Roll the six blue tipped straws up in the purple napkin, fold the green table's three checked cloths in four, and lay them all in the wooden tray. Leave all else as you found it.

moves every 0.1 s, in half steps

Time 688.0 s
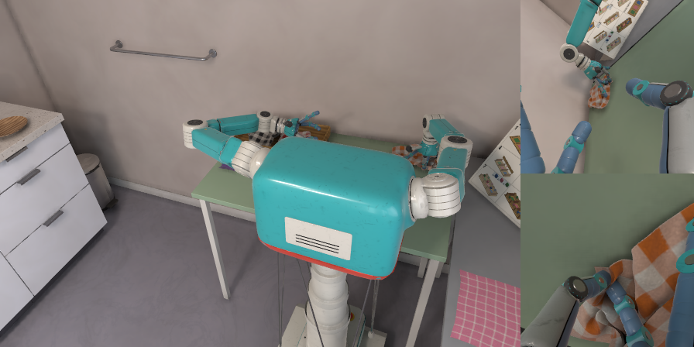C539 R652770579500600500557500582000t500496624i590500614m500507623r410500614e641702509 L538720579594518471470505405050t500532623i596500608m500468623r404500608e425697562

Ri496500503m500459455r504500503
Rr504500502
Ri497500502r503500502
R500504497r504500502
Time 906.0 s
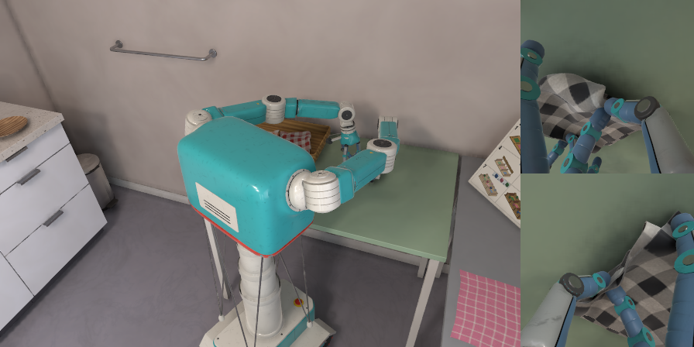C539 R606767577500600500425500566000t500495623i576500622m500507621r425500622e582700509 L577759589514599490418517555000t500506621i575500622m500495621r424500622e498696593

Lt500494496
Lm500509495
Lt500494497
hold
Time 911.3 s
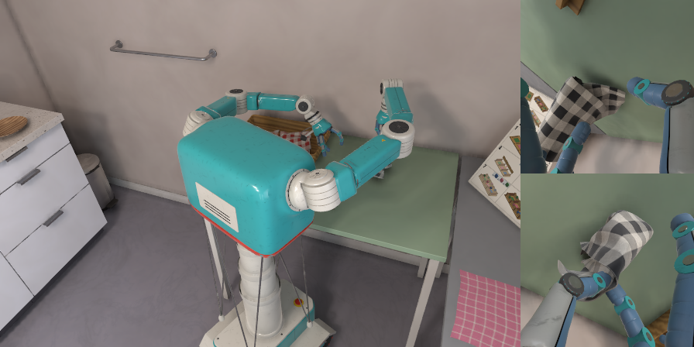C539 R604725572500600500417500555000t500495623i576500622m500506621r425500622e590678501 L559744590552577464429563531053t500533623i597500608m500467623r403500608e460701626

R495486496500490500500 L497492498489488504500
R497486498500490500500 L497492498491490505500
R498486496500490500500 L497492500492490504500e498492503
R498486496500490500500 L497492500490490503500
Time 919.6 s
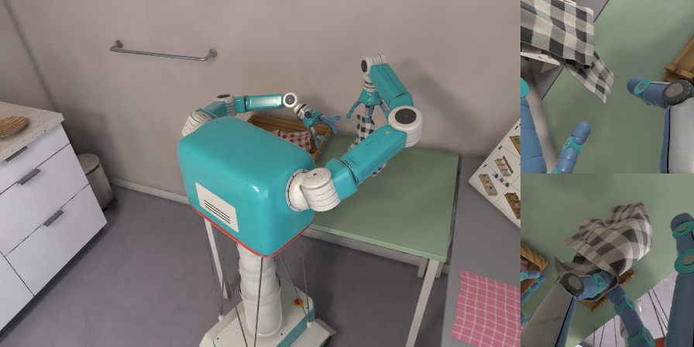C539 R583698564500600500454500411000t500496622i576500622m500506621r425500622e592663494 L553728586565547441433499426053t500533623i597500608m500467623r403500608e447708628

R484496495500488500500 L489498494498504496500
R482496497500486500500 L488498493498504496500
R481496495500486500500 L489498494497504498500
R481496495500488500500 L489500494497506498500
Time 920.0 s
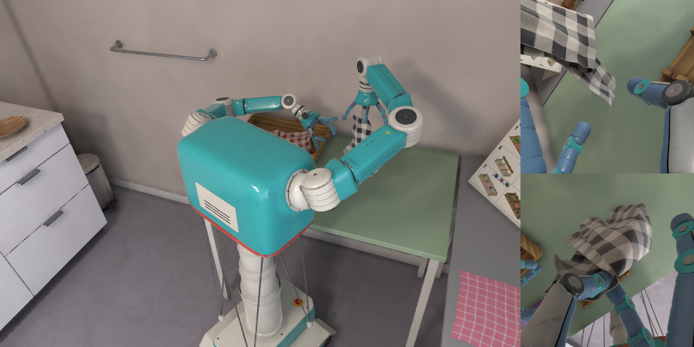C539 R580698563500600500463500407000t500496622i576500622m500506621r425500622e592663494 L551728585565544438431499428053t500533623i597500608m500467623r403500608e445711628

R482496497500488500500 L489498494498506496500
R482496497500486500500 L491498495496504495500
R481496495500486500500 L491498495495504496500
R481496495500486500500 L491500493497504498500
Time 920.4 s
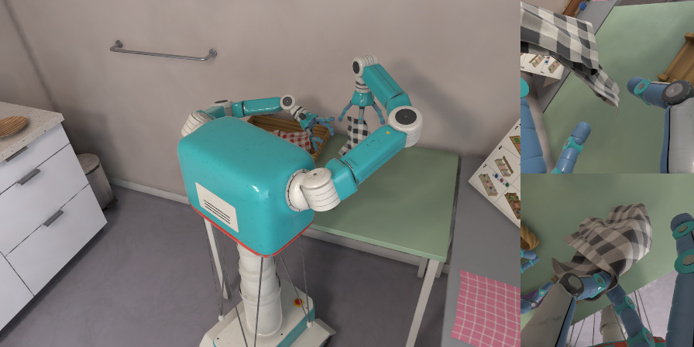C539 R577698563500600500471500404000t500496622i576500622m500506621r425500622e591663494 L549728584564541435428500430053t500533623i597500608m500467623r403500608e444714627

R481496495500486500500 L491500493498504496500
R481496495500488500500 L489498494498506496500
R481496495502488501500 L489498494498506496500
R482496497500486503500 L489498494495504496500
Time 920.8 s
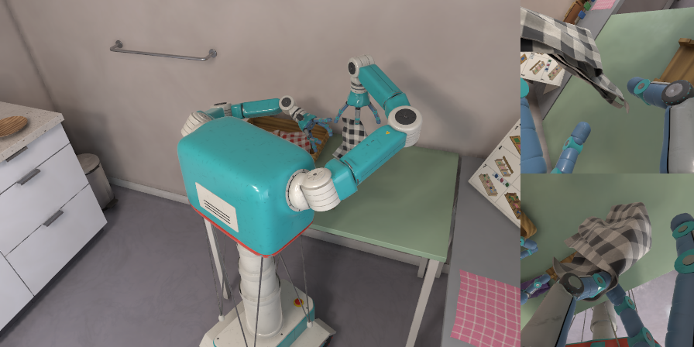C539 R573697562500600500481500402000t500496622i576500622m500506621r425500622e591663494 L547728583562538431426500433053t500533623i597500608m500467623r403500608e442716627

R484496498499488502500 L491500493497504498500
R484496498500490500500 L492498494497504498500
R488496496501492498500 L492498497497504498500
R492496497500494500500 L495498496
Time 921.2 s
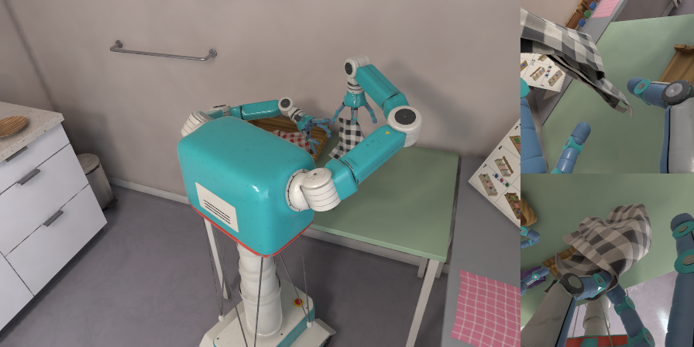C539 R569697562500600500490500401000t500496622i576500622m500506621r425500622e591664495 L545729582560535428423500436053t500533623i597500608m500467623r403500608e441718626

R494496498e498492499
hold
hold
hold
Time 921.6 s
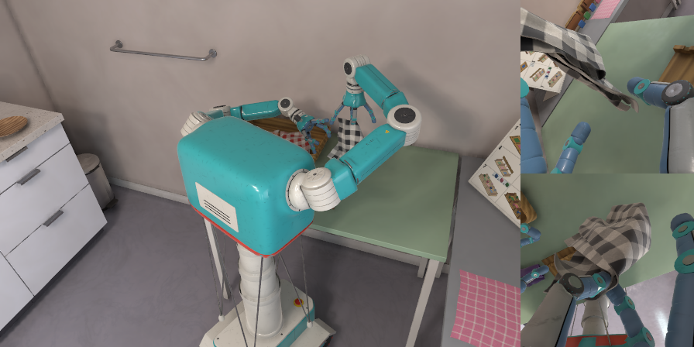C539 R569697562499600500491500400000t500496622i576500622m500506621r425500622e591662495 L545729582560535428423500436053t500533623i597500608m500467623r403500608e441718626

hold
hold
hold
hold
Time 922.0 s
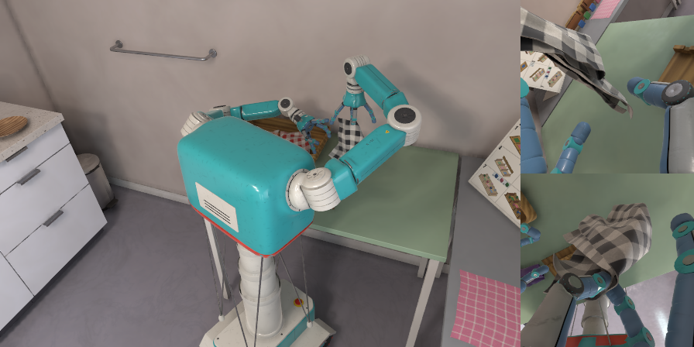C539 R569697562499600500491500400000t500496622i576500622m500506621r425500622e591663495 L545729582560535428423500436053t500533623i597500608m500467623r403500608e441718626

hold
hold
hold
hold
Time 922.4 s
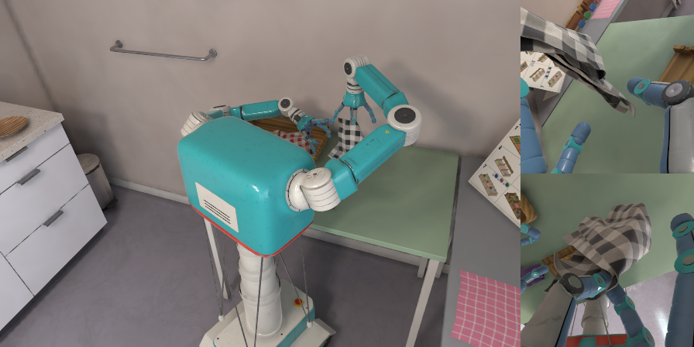C539 R569697562499600500491500400000t500496622i576500622m500506621r425500622e591663495 L545729582560535428423500436053t500533623i597500608m500467623r403500608e441718626

hold
hold
hold
hold
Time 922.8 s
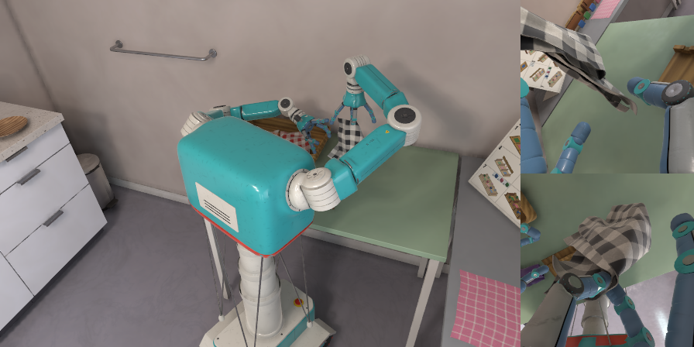C539 R569697562499600500491500400000t500496622i576500622m500506621r425500622e591663495 L545729582560535428423500436053t500533623i597500608m500467623r403500608e441718626

R500496500501502498500 L496496499503500500500t500492500m500507500
R502496501501506498500 L494496501506502499500t500488500m500512500
R502498504500510500500 L493496502508502499500t500488500m500512500
R505498506500512500500 L492498504510502497500t500496498i499500501m500506498r501500501
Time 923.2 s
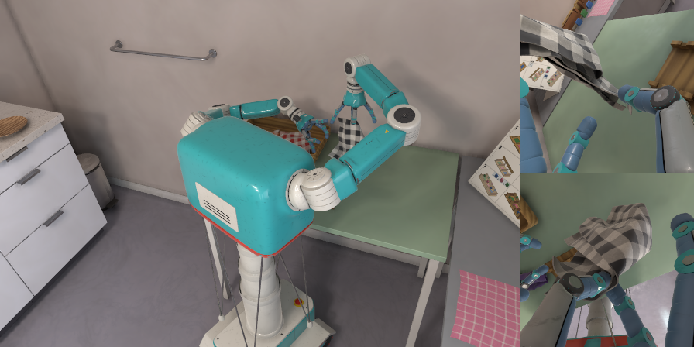C539 R569697562499600500487500401000t500496622i576500622m500506621r425500622e591662495 L545729582560537429423503436033t500523623i597500608m500476623r403500608e441717626

R505496506501514498500 L490498503512502497500t500497500i499500500m500503500r501500500
R505496506501516498500 L490496503514502498500t500496499m500505498
R507498508503516500500 L490494503514502498500t500490497i498500502m500513495r503500503
R507498508502516501500 L488496503514502498500t500499500i502500498m500502500r499500499
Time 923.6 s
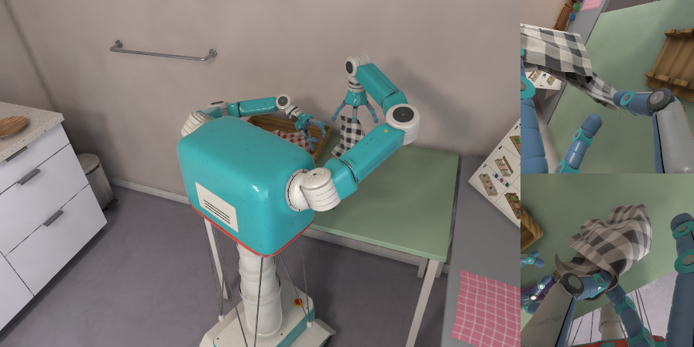C539 R571697565500600502474501403000t500496622i576500622m500506621r425500622e590662496 L542729584559543432422511439016t500515621i593500612m500486620r405500609e439715628

R507496508500518500500 L489496504514502498500t500495498i501500499m500507498r502500502
R505496509501518498500 L489496504513504500500t500505502i503500497m500494503r499500499
R505496509503516500500 L489496501514504498500r498500498
R504498508503516500500 L490496503514502498500
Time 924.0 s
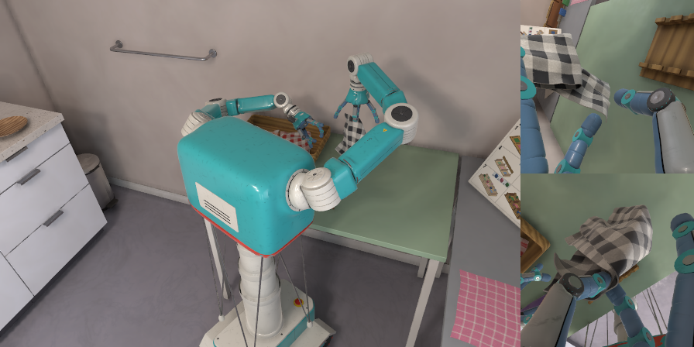C539 R573697567500600502462502408000t500496622i576500622m500506621r425500622e589662497 L540729585559549436421519442023t500519623i593500612m500482622r407500611e438711629

R504496508501516498500 L489496504514502498500i502500498r497500497
R507496508500516500500 L489496504514502498500
R507496508500516500500 L489496504514502498500r498500498e495480506
R507498508501518498500 L490496503514502498500i504500496e492480507
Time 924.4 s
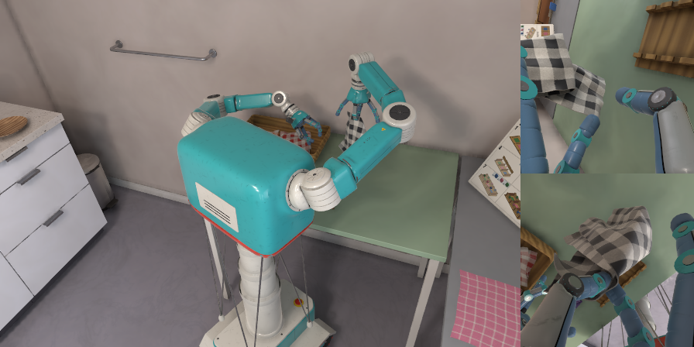C539 R574697569500600502450502413000t500496622i576500622m500506621r425500622e588662498 L538729586558555440420526446026t500520623i592500613m500480623r407500612e436708630

R505496506503518500500 L490496503514502498500e494484505
R505496506503516500500 L489496504513502500500r498500498e495486504
R507498508501516498500 L489496501513504500500e495486504
R505498509500516500500 L490496503514504498500r498500498
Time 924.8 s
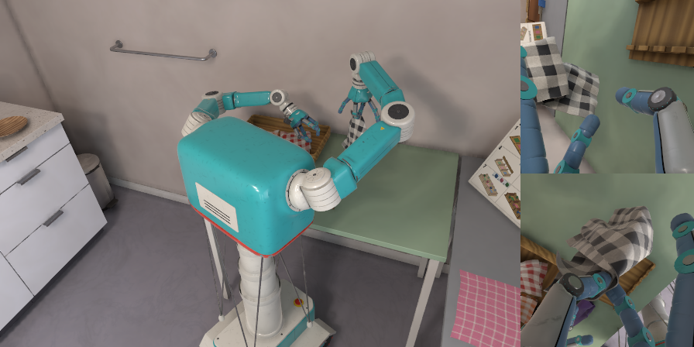C539 R576697571501600504439504420000t500496622i576500622m500506621r425500622e588662499 L536728587558561445419532450026t500520623i592500612m500480623r408500613e435704631

R505498509500516500500 L489496504514502498500r498500498
R505496506501516498500 L488496503514502498500r498500498
R505496506503518500500 L489496501514502498500
R505496509502518501500 L490498503514502498500
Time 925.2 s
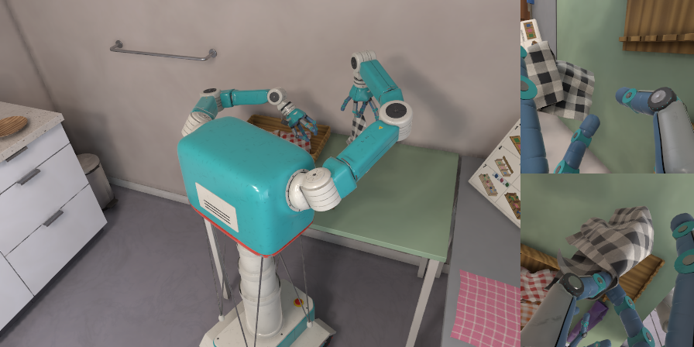C539 R578697573501600504430504429000t500496622i576500622m500506621r425500622e587662501 L534728588558565451419538455026t500520623i592500612m500480623r410500614e433701632

R505498509500516500500 L490498503514504498500r496500497
R505498509501516498500 L489496504514504498500
R505496506503516500500 L489496504513502500500
R505496506503516500500 L490496503513502500500r497500497
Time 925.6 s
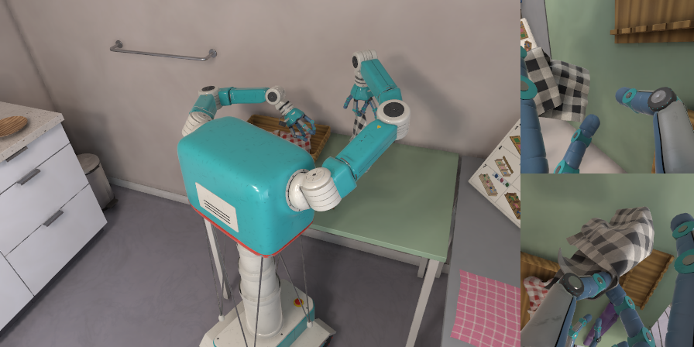C539 R579697575502600505421504438000t500496622i576500622m500506621r425500622e585662502 L532728590558569457419543461026t500520623i592500612m500480623r407500611e432699633

R504496508503516500500 L493498502511504499500r497500497
R501498508502518501500e494494505 L493498502510504500500r497500497
R498498509502518501500 L494498501510504500500r498500498
R498498509504516501500 L496498502510506500500
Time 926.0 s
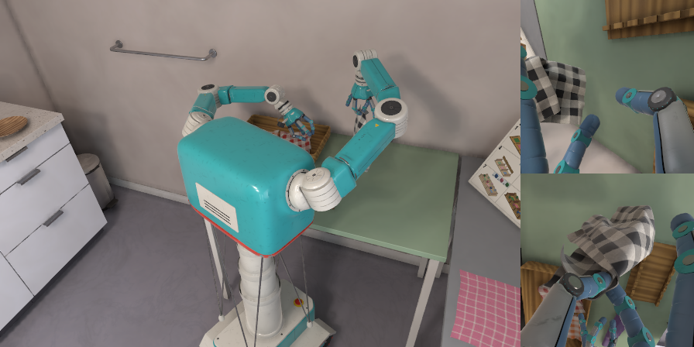C539 R580697577502600506415505448000t500496622i576500622m500506621r425500622e584661503 L531729591557572460418546466026t500520623i592500612m500480623r407500612e432697633

R497498510504516501500 L496500502507506501500
R498498509503516502500 L497500500506506502500r498500498
R497498510503516502500 L497500500509506502500r498500498
R498500509506516502500 L499500502509504502500r498500498
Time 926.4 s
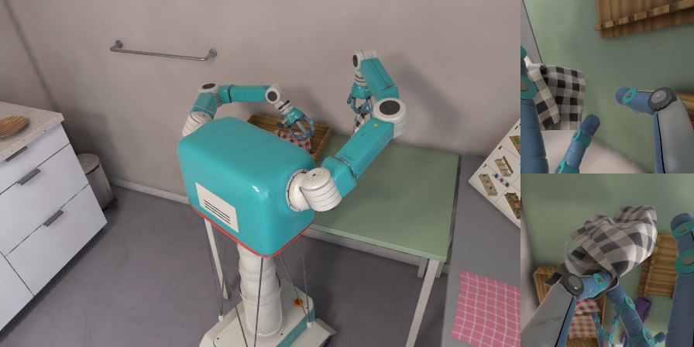C539 R580698580501600509408504460000t500496622i576500622m500506621r425500622e583662505 L531729591554575462416547474026t500520623i592500612m500480623r409500613e433696633

R498500509506516502500 L499498502507504501500
R498498509504516501500 L497498500507506501500
R497498510504516501500 L497500500507506501500r496500497
R497498510503516502500 L497500500506506502500
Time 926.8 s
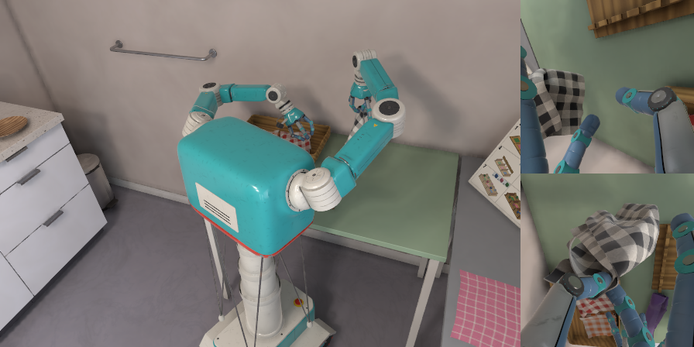C539 R580698582501599512404504472000t500496622i576500622m500506621r425500622e583662505 L530730592552578464415548480026t500520623i592500612m500480623r409500613e434695633

R497498510503516502500 L497500500508506503500
R497498510504516501500 L499500502509506502500r497500497
R498498509504516501500 L499498502507506501500r497500497
R497498508503516502500 L497498500507506501500r497500497
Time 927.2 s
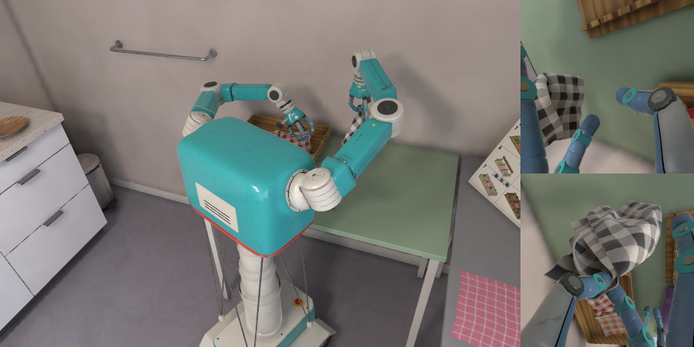C539 R579698585501599515401503484000t500496622i576500622m500506621r425500622e582663506 L530730593549580466413548487026t500520623i592500612m500480623r407500611e435694633

R498498509503516502500 L497500500509504502500
R497498510506516502500 L497500500509504502500
R497498510506516502500 L496498502507506501500
R498498509504516501500 L496498502507506501500
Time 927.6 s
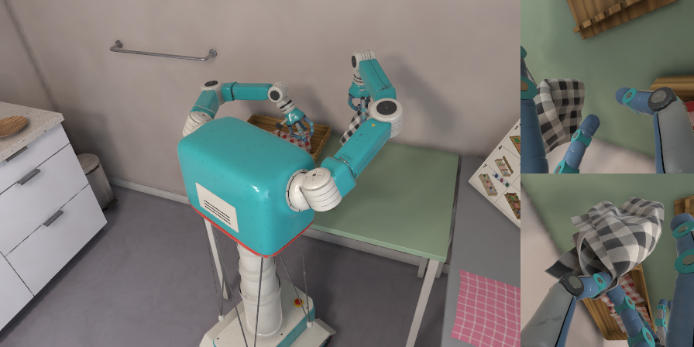C539 R579699588501598518400502497000t500496622i576500622m500506621r425500622e582663507 L530731593547582469412548493026t500520623i592500612m500480623r407500611e436693633

R495498509504516501500 L498500503507506501500
R495498509503516502500 L497500500507506501500
R498500509503516502500 L497500500509506502500
R498498509504516501500e496494502 L497500500508506503500
